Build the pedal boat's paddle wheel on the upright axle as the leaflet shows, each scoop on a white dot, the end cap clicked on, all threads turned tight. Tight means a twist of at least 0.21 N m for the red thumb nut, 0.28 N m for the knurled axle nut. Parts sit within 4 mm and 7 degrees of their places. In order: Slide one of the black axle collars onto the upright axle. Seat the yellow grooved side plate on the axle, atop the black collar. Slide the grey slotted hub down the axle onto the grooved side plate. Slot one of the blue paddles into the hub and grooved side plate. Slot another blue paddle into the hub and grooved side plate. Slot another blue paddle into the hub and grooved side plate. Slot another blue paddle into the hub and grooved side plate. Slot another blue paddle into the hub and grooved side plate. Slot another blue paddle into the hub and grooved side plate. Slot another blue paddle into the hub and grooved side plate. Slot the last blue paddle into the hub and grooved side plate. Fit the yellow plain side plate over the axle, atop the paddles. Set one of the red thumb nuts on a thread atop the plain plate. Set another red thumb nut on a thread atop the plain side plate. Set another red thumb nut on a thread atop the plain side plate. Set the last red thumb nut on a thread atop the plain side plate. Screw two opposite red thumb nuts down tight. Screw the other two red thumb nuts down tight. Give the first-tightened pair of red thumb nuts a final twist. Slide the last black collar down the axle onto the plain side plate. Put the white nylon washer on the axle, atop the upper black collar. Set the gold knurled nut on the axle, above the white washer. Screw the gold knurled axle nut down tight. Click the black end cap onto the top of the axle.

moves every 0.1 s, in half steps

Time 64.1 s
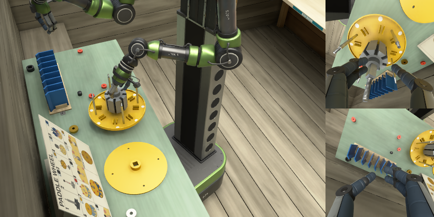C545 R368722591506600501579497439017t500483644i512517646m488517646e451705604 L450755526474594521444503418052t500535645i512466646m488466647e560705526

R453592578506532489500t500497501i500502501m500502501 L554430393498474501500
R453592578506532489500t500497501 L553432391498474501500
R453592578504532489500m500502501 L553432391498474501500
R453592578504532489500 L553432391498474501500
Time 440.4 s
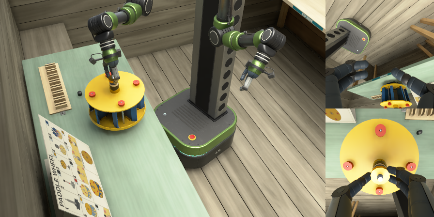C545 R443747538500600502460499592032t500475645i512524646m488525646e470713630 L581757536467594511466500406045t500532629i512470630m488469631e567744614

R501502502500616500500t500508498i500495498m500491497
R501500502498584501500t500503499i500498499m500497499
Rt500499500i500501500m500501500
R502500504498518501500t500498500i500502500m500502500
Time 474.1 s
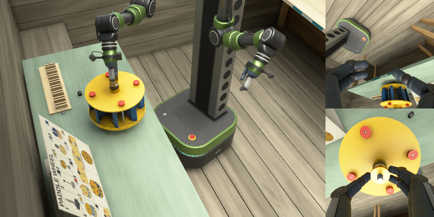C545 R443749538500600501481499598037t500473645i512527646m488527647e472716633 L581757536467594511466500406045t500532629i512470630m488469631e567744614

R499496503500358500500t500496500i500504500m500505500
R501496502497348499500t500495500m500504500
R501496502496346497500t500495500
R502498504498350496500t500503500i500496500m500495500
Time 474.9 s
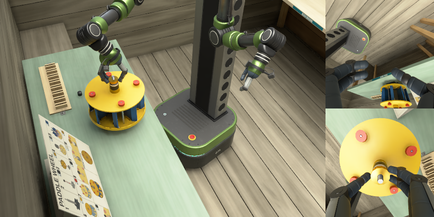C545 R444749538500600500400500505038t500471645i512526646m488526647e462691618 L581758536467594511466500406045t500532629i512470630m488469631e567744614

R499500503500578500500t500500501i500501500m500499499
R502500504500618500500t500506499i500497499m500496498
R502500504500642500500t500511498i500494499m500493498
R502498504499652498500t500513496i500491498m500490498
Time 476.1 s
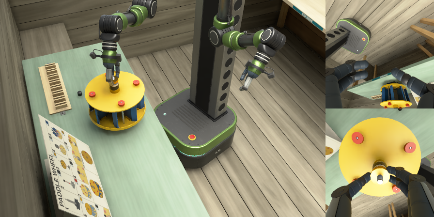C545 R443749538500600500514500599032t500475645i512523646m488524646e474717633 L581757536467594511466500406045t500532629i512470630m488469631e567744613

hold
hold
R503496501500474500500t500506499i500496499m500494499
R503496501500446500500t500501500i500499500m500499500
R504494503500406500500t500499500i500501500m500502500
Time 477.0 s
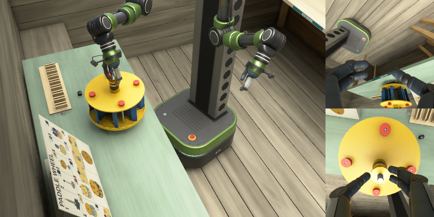C545 R444749538499600501435498576041t500469645i512528646m488529647e467709628 L582757536467594511466500406045t500532629i512470630m488469631e567744614

R501498502498350496500t500505500i500501500m500495500
R504496503498370496500t500505500i500501500m500495500
R504494503498402496500t500505500m500495500
R504496505499462498500t500505500m500499500
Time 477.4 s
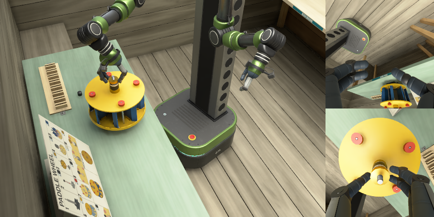C545 R443749538500600500400500509038t500473645i512530646m488526647e462692618 L581758536467594511466500406045t500532629i512470630m488469631e567744614

R502498504499520498500t500504499i500497499m500496499
R500500504500580500500t500506498i500494499m500493498
R500500504500620500500m500492498
R500500504500642500500t500506498i500495499m500491498
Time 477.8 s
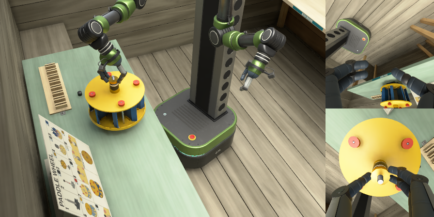C545 R443749538500600500404500528035t500475645i512527646m488526647e464700622 L581757536467594511466500406045t500532629i512470630m488469631e567744614

R502498504500650500500t500508498i500495499m500491498
R502498504497652499500t500509498m500490498
R502498504497650499500t500511497i500495499m500489497
R502498504496630500500t500512497i500494499m500488497
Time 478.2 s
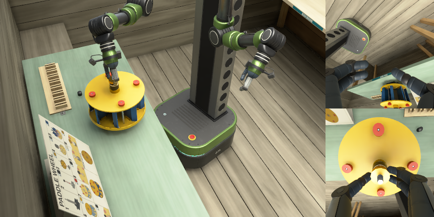C545 R443749538501600501467499594033t500475645i512525645m488525647e470714631 L581758536467594511466500406045t500532629i512470630m488469631e567744614

R503498501498598501500t500509498i500496499m500491498
R503496501498540501500t500503500i500499500m500497500
R504496503499480503500t500499500i500501500m500501500
R504496503499420503500t500498500i500502500m500502500
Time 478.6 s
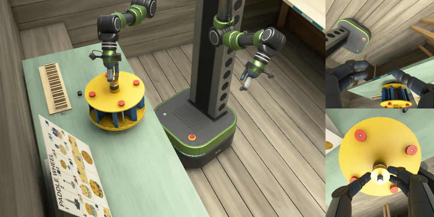C545 R443749538501600500502500600034t500474645i512525646m488526647e473717633 L581757536467594511466500406045t500532629i512470630m488469631e567744614

R502496504501380502500t500497500i500503500m500503500
R499496503500358500500t500496500i500504500m500505500
R499496503499350498500i500502500
R501496502498348496500i500502500
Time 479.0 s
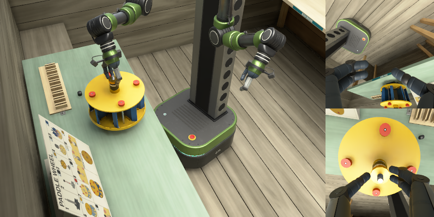C545 R443749538499600501435498576043t500470645i512529646m488530647e467709628 L582757536467594511466500406045t500532629i512470630m488469631e567744614

R501496502498350496500t500504500i500497501m500495500
R504496503498370496500i500496501
R504496503498402496500t500505500
R504496505499462498500t500502500i500495500m500495500
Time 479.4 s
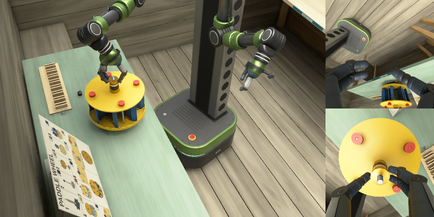C545 R443749538500600500400500509036t500473645i512526647m488527647e462692618 L581758536467594511466500406045t500532629i512470630m488469631e567744614

R502498504500522500500t500502499i500498499m500497499
R500500504500580500500t500505498i500496498m500494498
R500500504500620500500t500509497i500494498m500492497
R502498504500642500500t500510497i500494498m500491497
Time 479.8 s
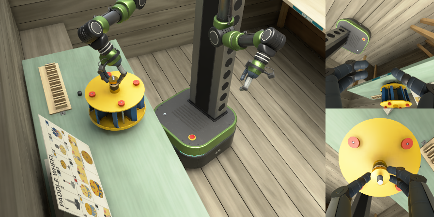C545 R443749538499600501407499537033t500474645i512524646m488526646e464700622 L581757536467594511466500406045t500532629i512470630m488469631e567744614

R502498504499650498500t500511497i500493499m500490498
R502498504497652499500t500511497
R502496504497650499500t500511497i500492498m500489497
R504496503498630501500
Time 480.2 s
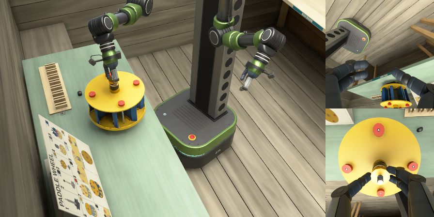C545 R443749538500600501467499594032t500475644i512523646m488525647e470714631 L581757536467594511466500406045t500532629i512470630m488469631e567744614

R504496503496602502500
R504496503496564502500
hold
hold
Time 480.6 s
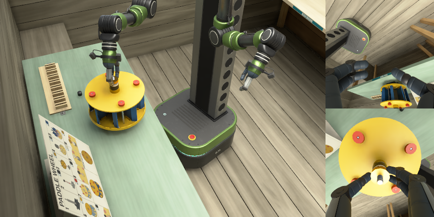C545 R443749538501600500512500599032t500475645i512523646m488525646e474718634 L581757536467594511466500406045t500532629i512470630m488469631e567744613

hold
hold
R504496500500476500500t500509498i500495499m500492498
R504494500500448500500t500503500i500498500m500497500
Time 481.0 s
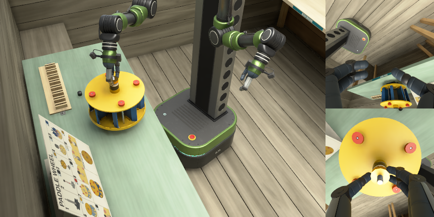C545 R443749538500600500511500599032t500475645i512523646m488525646e474718633 L581757536467594511466500406045t500532629i512470630m488469631e567744614

R505494502500408500500t500499500i500501500m500501500
R504494503500376500500t500498500i500502500m500502500
R501496502500356500500t500497500i500502500m500504500
R499496503497350499500t500497500i500503500m500505500
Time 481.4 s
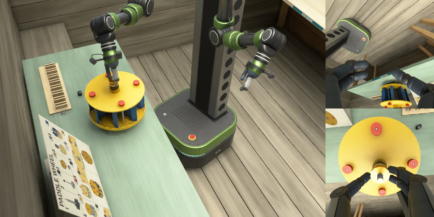C545 R444749538499600501452498588038t500472645i512526646m488527647e469712630 L582757536467594511466500406045t500532629i512470630m488469631e567744613

R499496503496348497500
R499496503498350496500t500504500i500499500m500495500
R503496501498370496500t500504500i500499500m500495500
R504496503499402498500t500501500i500499500m500495500
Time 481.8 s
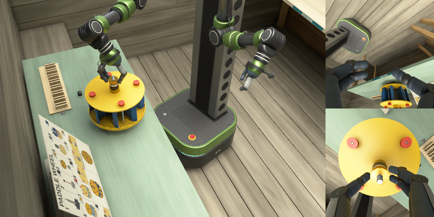C545 R443749538499600500405499531039t500471645i512528647m488528647e463696620 L581757536467594511466500406045t500532629i512470630m488469631e567744614

R504498505499462498500m500499500
R502498504500520500500t500505499i500496499m500496499
R500500504500580500500t500510497i500492498m500492497
R500500504500620500500t500513497i500490498m500489497
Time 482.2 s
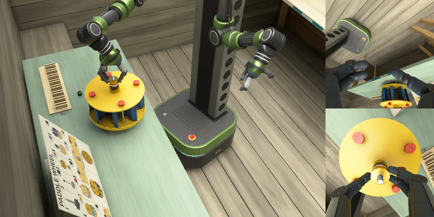C545 R443749538500600500402500519034t500474645i512525646m488526646e463695620 L581757536467594511466500406045t500532629i512470630m488469631e567744614

R502498504500642500500t500510497i500493498m500492498
R502498504499650498500t500511497i500493498m500491498
R502498504497654499500
R502498504497650499500i500492498
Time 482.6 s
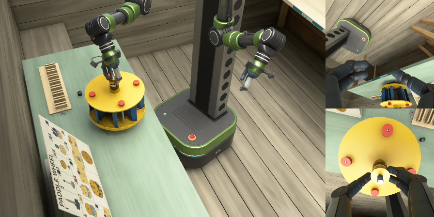C545 R443749538500600501448499585033t500475644i512525646m488524646e468711630 L581757536467594511466500406045t500532629i512470630m488469631e567744614

R501496502498630501500m500492498
R501496502498602501500
R503496501498564501500
hold
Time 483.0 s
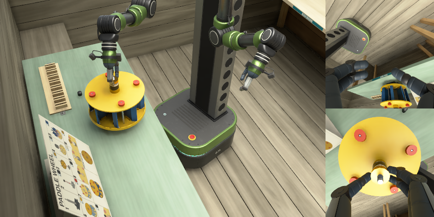C545 R443749538501600501509499600032t500475644i512525646m488524646e474717633 L581757536467594511466500406045t500532629i512470630m488469631e567744614

R503496501499512503500
hold
hold
hold
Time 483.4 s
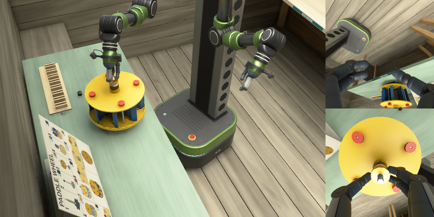C545 R443749538500600500514500599032t500475644i512525646m488524646e475717633 L581757536467594511466500406045t500532629i512470630m488469631e567744614

R502496504500476500500t500505499i500496499m500496499
R502494504500448500500t500499500i500499500m500499500
R502494504500408500500t500498500i500501500m500502500
R499494503498378501500t500497500i500502500m500503500
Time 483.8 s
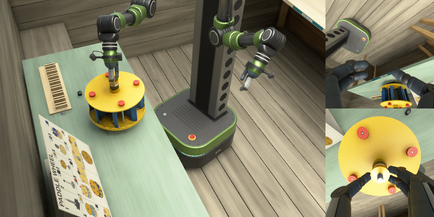C545 R444749538500600501490499599035t500473645i512527646m488524646e473716633 L582757536467594511466500406045t500532629i512470630m488469631e567744614

R497496504497356499500t500497500i500503500m500505500
R498498501499348498500t500497500m500504500
R501498502498346496500
R501498502498350496500t500503500i500496500m500496500
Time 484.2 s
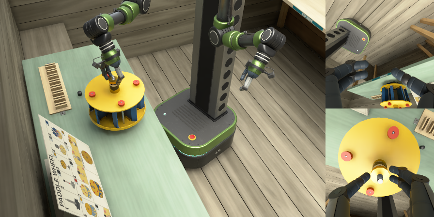C545 R443749538499600501420498559042t500470645i512529646m488529646e466706626 L581757536467594511466500406045t500532629i512470630m488469631e567744614

R504496503498372496500
R504496505498404496500i500495500
R503496505499462498500t500498500i500495500m500496500
R502498504500520500500t500503500i500498500m500497500
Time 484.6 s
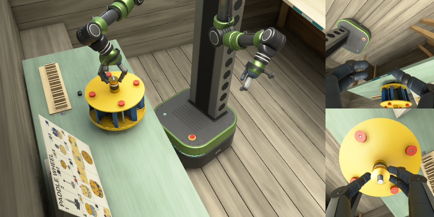C545 R443749538500600500400500505036t500473645i512526647m488526646e462691618 L581758536467594511466500406045t500532629i512470630m488469631e567744614

R501500502500578500500t500508498i500494498m500494498
R502500504500618500500t500513496i500491497m500491497
R502498504500642500500t500510497i500493498m500492498
R500498504500652500500t500510497i500493498m500491498
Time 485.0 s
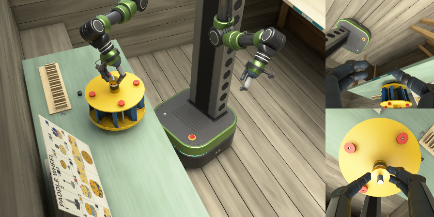C545 R443749538499600501416499555032t500475644i512522646m488525646e465704625 L581757536467594511466500406045t500532629i512470630m488469631e567744614

R503498505499654498500i500495499
R504498505497650499500m500489497
R506498504496632500500
R501496502496604502500i500492498m500492498
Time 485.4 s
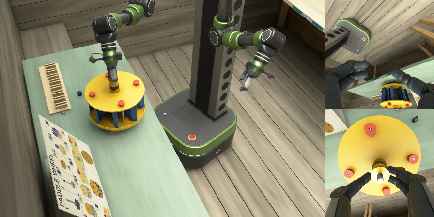C545 R444749538501600501485499599033t500474644i512525646m488523646e472716632 L582757536467594511466500406045t500532629i512470630m488469631e567744614

R496498500496566502500
hold
hold
hold
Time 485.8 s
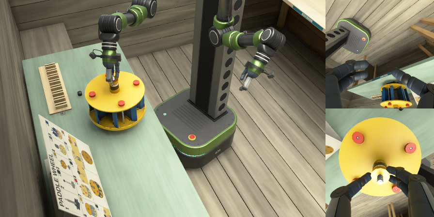C545 R443749538501600500513500599032t500475644i512523646m488525646e474717633 L581757536468594511466500406045t500532629i512470630m488469631e567744614

R503498501501502502500
hold
hold
hold
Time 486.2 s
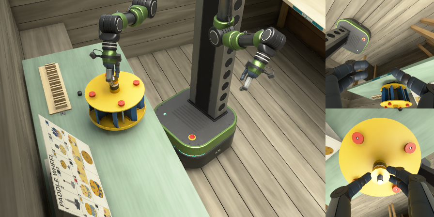C545 R443749538500600500513500599032t500475644i512523646m488525646e474717633 L581757536467594511466500406045t500532629i512470630m488469631e567744613

R504496500500476500500t500505499i500497499m500495499
R505496502500448500500t500499500i500499500m500499500
R504496503500408500500t500498500i500501500m500502500
R504496503500378500500t500497500i500502500m500503500
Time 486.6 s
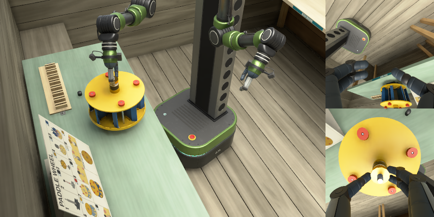C545 R443749538500600501490499599035t500473644i512525647m488526646e473716633 L581757536467594511466500406045t500532629i512470630m488469631e567744613

R501496502499358498500t500497500i500503500m500505500
R499496503496350497500
R499496503496346497500t500499500i500502500
R501496502498350496500t500502501i500500499m500496500
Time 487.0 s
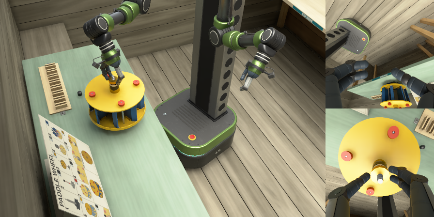C545 R443749538499600501420499560042t500470644i512528647m488530646e466706626 L581757536467594511466500406045t500532629i512470630m488469631e567744614

R504496503498370496500t500503501i500499500
R504496503500404496500t500503501i500500501m500495500
R504498505499462498500t500504500i500501500m500495500
R502498504500520500500t500504500m500501500
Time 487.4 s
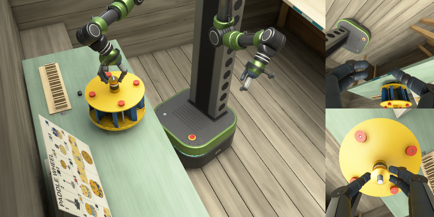C545 R443749538500600500400500504037t500473645i512528647m488526647e462690617 L581758536467594511466500406045t500532629i512470630m488469631e567744614

R500500504500580500500t500504499i500496499m500497499
R500498504500620500500t500507498i500492499m500492498
R500498504500642500500t500511496i500489498m500488497
R499498503498650501500t500512496m500491498
